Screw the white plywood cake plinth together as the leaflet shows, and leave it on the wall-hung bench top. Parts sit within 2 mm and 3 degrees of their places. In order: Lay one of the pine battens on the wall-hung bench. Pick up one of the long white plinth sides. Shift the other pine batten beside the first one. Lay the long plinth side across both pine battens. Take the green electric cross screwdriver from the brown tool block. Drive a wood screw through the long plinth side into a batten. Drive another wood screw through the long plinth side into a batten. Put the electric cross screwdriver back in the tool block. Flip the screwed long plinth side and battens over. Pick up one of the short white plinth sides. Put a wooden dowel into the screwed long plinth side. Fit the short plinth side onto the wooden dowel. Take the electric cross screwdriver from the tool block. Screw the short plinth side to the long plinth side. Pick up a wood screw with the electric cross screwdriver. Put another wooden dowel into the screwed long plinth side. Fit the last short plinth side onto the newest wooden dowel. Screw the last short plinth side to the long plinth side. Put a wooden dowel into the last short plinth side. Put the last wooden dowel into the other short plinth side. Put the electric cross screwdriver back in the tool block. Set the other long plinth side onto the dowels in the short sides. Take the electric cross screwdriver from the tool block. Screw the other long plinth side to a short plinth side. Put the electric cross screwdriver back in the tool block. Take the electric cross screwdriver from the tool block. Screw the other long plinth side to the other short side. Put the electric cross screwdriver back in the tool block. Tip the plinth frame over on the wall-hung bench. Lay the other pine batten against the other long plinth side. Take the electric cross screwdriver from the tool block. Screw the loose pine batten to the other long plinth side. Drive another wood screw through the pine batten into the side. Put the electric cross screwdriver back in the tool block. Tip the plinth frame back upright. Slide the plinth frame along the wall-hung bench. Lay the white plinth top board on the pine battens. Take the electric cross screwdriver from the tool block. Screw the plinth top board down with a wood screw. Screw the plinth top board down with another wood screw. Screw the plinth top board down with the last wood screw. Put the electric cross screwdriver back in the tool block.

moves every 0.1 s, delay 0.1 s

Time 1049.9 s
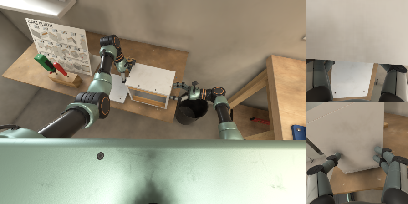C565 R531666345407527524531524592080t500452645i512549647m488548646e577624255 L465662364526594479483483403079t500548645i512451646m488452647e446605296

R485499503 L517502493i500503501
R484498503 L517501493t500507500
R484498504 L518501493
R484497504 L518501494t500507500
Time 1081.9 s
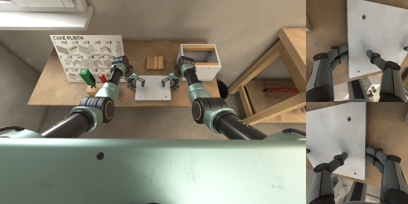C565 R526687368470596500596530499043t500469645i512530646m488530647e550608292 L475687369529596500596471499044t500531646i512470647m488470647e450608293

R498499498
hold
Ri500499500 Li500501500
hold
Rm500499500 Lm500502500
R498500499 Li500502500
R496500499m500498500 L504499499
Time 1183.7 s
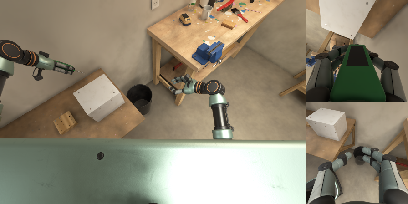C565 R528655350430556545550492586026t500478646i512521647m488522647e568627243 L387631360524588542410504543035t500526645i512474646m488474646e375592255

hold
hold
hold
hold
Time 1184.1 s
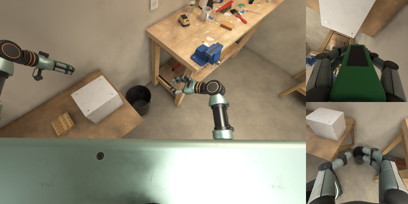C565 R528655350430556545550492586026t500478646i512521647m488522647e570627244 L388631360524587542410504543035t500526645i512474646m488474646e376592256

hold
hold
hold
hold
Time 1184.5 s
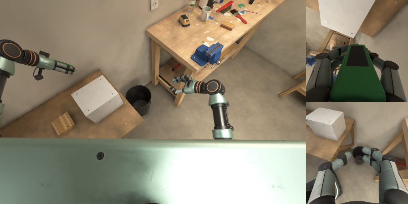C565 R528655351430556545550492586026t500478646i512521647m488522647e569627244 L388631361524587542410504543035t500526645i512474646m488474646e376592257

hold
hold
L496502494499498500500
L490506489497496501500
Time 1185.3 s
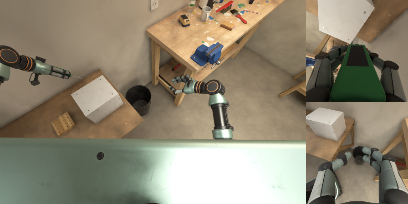C565 R528655351430556545550492586026t500478646i512521647m488522647e570627244 L380637354520590539407505535035t500526645i512474646m488474646e372588252

L464522469491489502500
L465522470491489502500
L464523469491489502500
L464523470491489502500
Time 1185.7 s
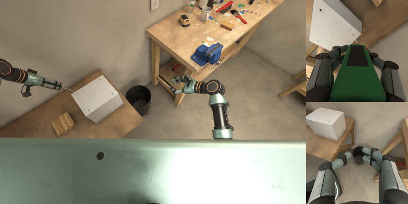C565 R528655351430556545550492586026t500478646i512521647m488522647e570627245 L362649341512595528402507517035t500526645i512474646m488474646e368581246

L464522470491489503500
L465522470491489503500
L465522470491489503500
L466521471491490502500
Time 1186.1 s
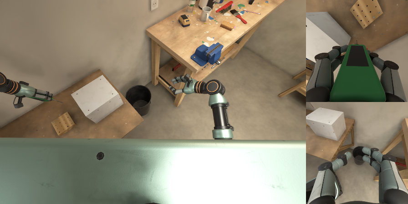C565 R528655351430556545550492586026t500478646i512521647m488522647e570627245 L348658329506598518400505502035t500526645i512474646m488474646e368581245

L469520473492491502500
L471518475492491503500
L475515479493492503500
L481511483495494502500
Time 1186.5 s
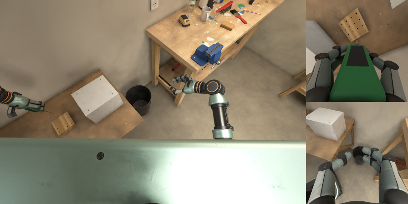C565 R529655351430556545550492586026t500478646i512521647m488522647e570627245 L333668318501600506401502487035t500526645i512474646m488474646e371587248

L487507488497496502500
L492504492498498501500
L496500495499499501500
hold
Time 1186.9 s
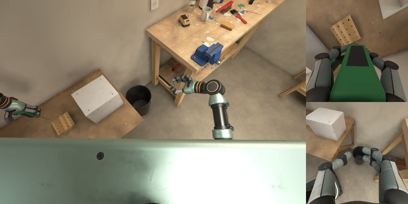C565 R529655351430556545550492586026t500478646i512521647m488522647e570627245 L327673313499600501402500481035t500526645i512474646m488474646e373589252

hold
hold
hold
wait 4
L502500499
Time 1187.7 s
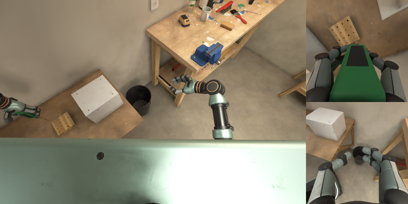C565 R529655351430556545550492586026t500478646i512521647m488522647e570627245 L326673312499600500402499481035t500526645i512474646m488474646e373589252

L502504499
L502509499
L502512499
L502512499
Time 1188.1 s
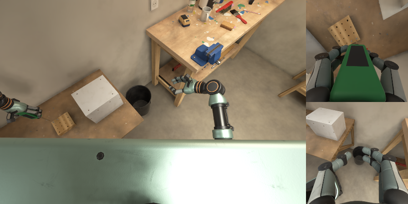C565 R529655351430556545550492586026t500478646i512521647m488522647e570627245 L327678312499600500402499481035t500526645i512474646m488474646e375592254

L502509499
L501506499
L501503498
hold
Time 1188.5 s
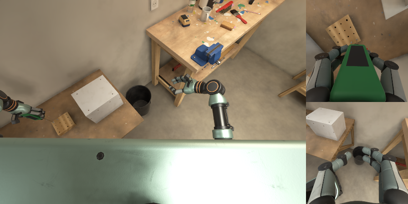C565 R529655351430556545550492586026t500478646i512521647m488522647e570627245 L327682312499600500402499481035t500526645i512474646m488474646e377594257

hold
hold
L501498499
hold
L502499499
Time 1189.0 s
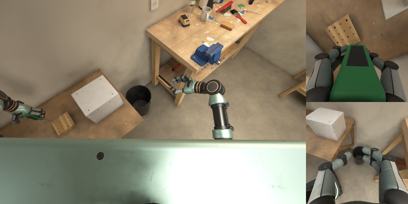C565 R529655351430556545550492586026t500478646i512521647m488522647e570627245 L327682312499600500402499481035t500526645i512474646m488474646e377594257

L502499499
L501500499500501500500
L501500499500508500500
L501500499500515500500
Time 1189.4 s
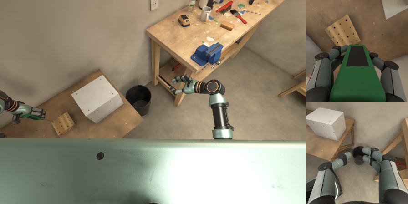C565 R528655351430556545550492586026t500478646i512521647m488522647e570627245 L326683312499600500401499485035t500526645i512474646m488474646e378594258

L501500498500519500500
L501500498500519500500
L501499499500519500500
L501499499500519500500
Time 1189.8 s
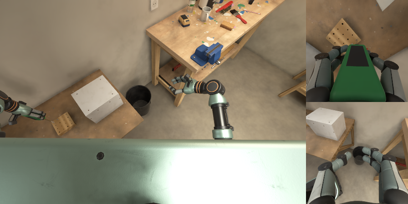C565 R528655351430556545550492586026t500478646i512521647m488522647e569627245 L326683312499600500401499513035t500526645i512474646m488474646e378594259

L501500499500519500500
L501499499500520500500
L501499499500520500500
L501499499500519500500
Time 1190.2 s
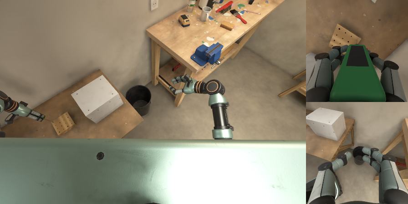C565 R528655351430556545550492586026t500478646i512521647m488522647e570627245 L326683312499600500407499538035t500526645i512474646m488474646e378594259

L501499499500518500500
L501499499500518500500
L501499499500511500500
L501499499500504500500
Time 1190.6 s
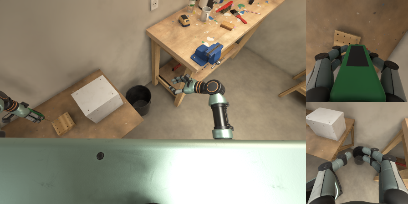C565 R528655351430556545550492586026t500478646i512521647m488522647e570627245 L326683313500600501420499560035t500526645i512474646m488474646e378594259

hold
hold
L501499498500496500500
L501499498500488500500
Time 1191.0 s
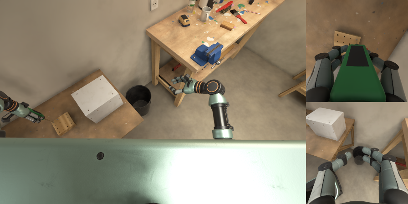C565 R528655351430556545550492586026t500478646i512521647m488522647e570627245 L326683313500600501420499560035t500526645i512474646m488474646e378594259

L501499498500483500500
L502499498500482500500
L502499498500481500500
L502499499500481500500
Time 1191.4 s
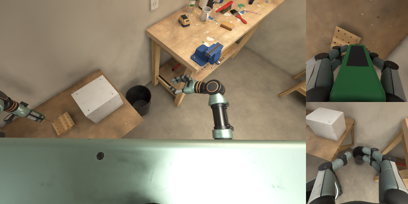C565 R528655351430556545550492586026t500478646i512521647m488522647e570627245 L326683312499600501408499540035t500526645i512474646m488474646e378594259

L502500499500481500500
L502499499500481500500
L502499498500481500500
L501499498500481500500
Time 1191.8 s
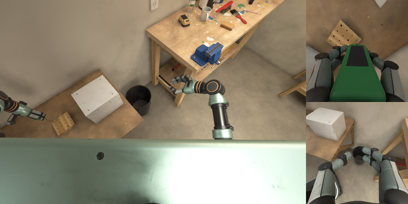C565 R528655351430556545550492586026t500478646i512521647m488522647e570627245 L326683312499600501401499513035t500526645i512474646m488474646e377594258

L501500498500482500500
L501500499500481500500
L502499499500485500500
hold
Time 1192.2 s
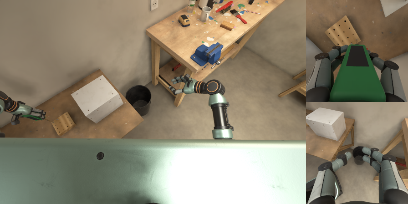C565 R528655351430556545550492586026t500478646i512521647m488522647e570627245 L326683312499600501401499485035t500526645i512474646m488474646e377594258

hold
hold
L501497499500500500500
hold
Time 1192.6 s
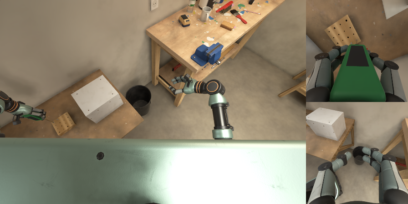C565 R528655351430556545550492586026t500478646i512521647m488522647e570627245 L327683312499600500402499482035t500526645i512474646m488474646e378594257

hold
L501494499
L501491499
L501486499
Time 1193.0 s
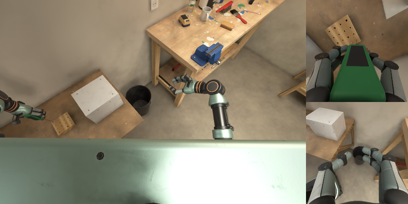C565 R529655351430556545550492586026t500478646i512521647m488522647e570627245 L327682312499600500402499482035t500526645i512474646m488474646e377594257

L502483499
L502481499
L502482499
L501484499
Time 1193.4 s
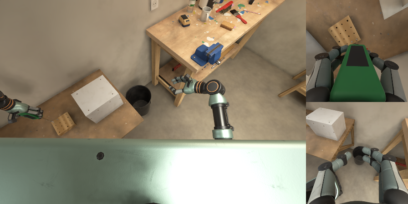C565 R529655351430556545550492586026t500478646i512521647m488522647e570627245 L327675312499600500402499482035t500526645i512474646m488474646e374591253

L501487499
L501489500
L501492499
hold
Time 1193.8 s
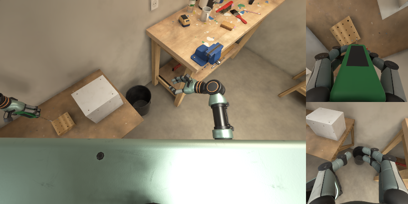C565 R529655351430556545550492586026t500478646i512521647m488522647e570627245 L327672312499600500402499482035t500526645i512474646m488474646e373589251

hold
hold
L505494506500499499500
L508491514501498498500
L512487524503497498500
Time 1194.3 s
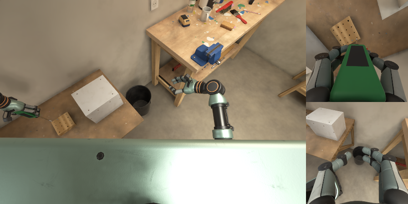C565 R529655351430556545550492586026t500478646i512521647m488522647e570627245 L327671313500600500402500481035t500526645i512474646m488474646e373589252

L516484530504496497500
L521481535504495496500
L524478539504494496500
L526478538503494496500
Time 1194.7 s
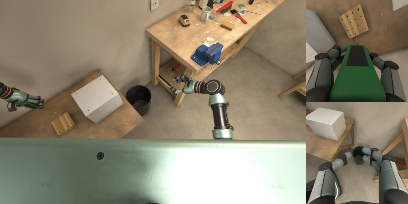C565 R529655351430556545550492586026t500478646i512521647m488522647e570627245 L333666326504600505403506476035t500526645i512474646m488474646e375590259

L528476538503494495500
L530476537503494495500
L531476536503494496500
L533476534502494496500
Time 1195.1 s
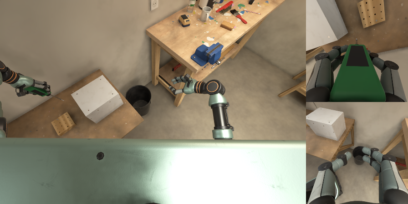C565 R529655351431556545550492586026t500478646i512521647m488522647e570627244 L345657343510599510406513468035t500526645i512474646m488474646e380591268

L534476532501494497500
L536476532500494497500
L538476531499494498500
L540476529498493499500
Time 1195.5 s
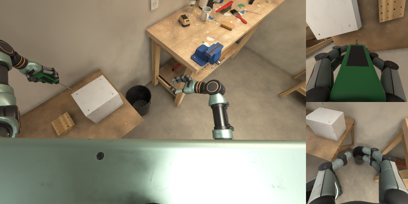C565 R528655351431556545550492586026t500478646i512521647m488522647e570627244 L358648358514598513410518460035t500526645i512474646m488474646e386592278

L541477527498493501500
L542479525497493502500
L544481523496492503500
L546484520496492504500
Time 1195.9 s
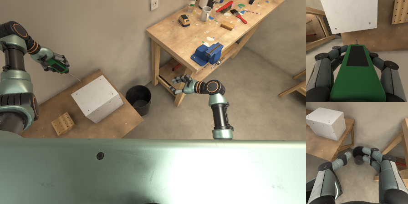C565 R528655351431556545550492586026t500478646i512521647m488522647e570627244 L377639371512599510416515448035t500526645i512474646m488474646e399592292

L544488516496492504500
L541493512496493504500
L538496509496494505500
L534500505496495504500
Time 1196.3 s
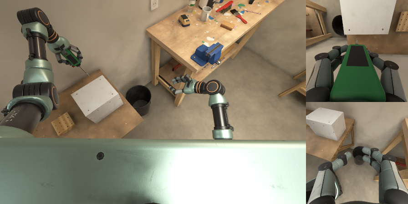C565 R528655350430556545550492586026t500478646i512521647m488522647e569627244 L393635377506600506421508439035t500526645i512474646m488474646e408593298

L529502502497496503500
L523504500498498503500
L518503499498498502500
L512501498
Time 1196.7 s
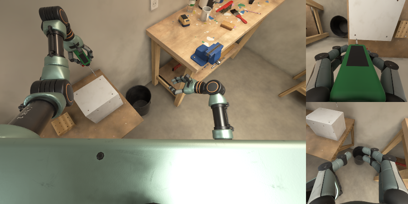C565 R528655350430556545550492586026t500478646i512521647m488522647e569627244 L405637379500600501424501435035t500526645i512474646m488474646e418594301

L509501498499499501500
L504500498
hold
hold
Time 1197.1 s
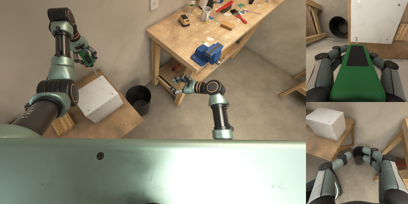C565 R528655350430556545550492586026t500478646i512521647m488522647e569627244 L409638379498600499425498433035t500526645i512474646m488474646e421595302

hold
hold
hold
hold
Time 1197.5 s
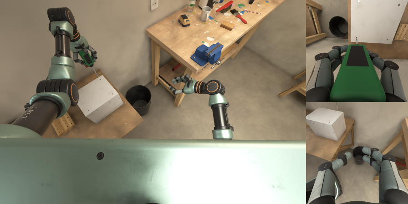C565 R528655350430556545550492586026t500478646i512521647m488522647e570627244 L409638379498600499425498433035t500526645i512474646m488474646e421595302

hold
L500498498
hold
hold
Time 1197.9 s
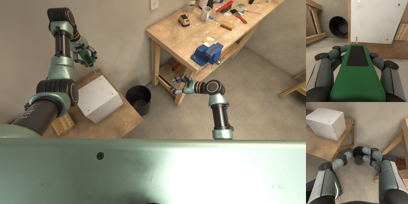C565 R528655350430556545550492586026t500478646i512521647m488522647e570627244 L408638379498600499425498433035t500526645i512474646m488474646e421595302

hold
L501499498
L500501498
L500503499
L500504499
L500502499
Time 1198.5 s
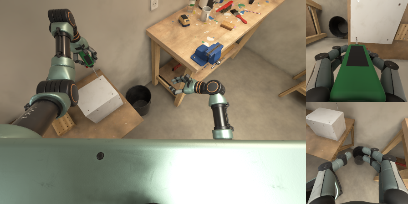C565 R528655350430556545550492586026t500478646i512521647m488522647e569627244 L408639379498600499425498433035t500526645i512474646m488474646e421595302

L501501498
L501499498
hold
hold
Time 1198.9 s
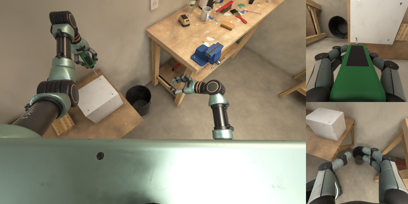C565 R528655350430556545550492586026t500478646i512521647m488522647e569627244 L408641379498600499425498433035t500526645i512474646m488474646e421595302

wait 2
L500498499
L500499499500500499500
L501500499
L501501499
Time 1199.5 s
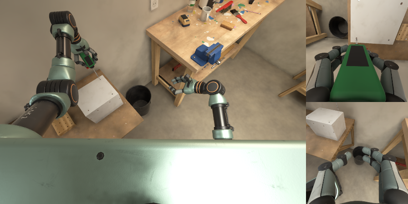C565 R528655350430556545550492586026t500478646i512521647m488522647e569627244 L408642380499600499425499433035t500526645i512474646m488474646e421595302

L501502499501500500500
L500502499
L500502498
L501502498
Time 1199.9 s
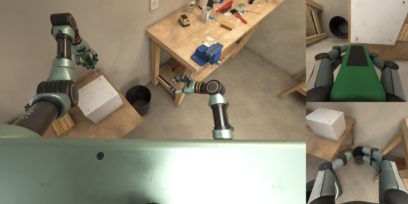C565 R528655350430556545550492586026t500478646i512521647m488522647e569627244 L408643380499600500425499433035t500526645i512474646m488474646e421595302

L501503498
L501502498
L501502499
L501502499
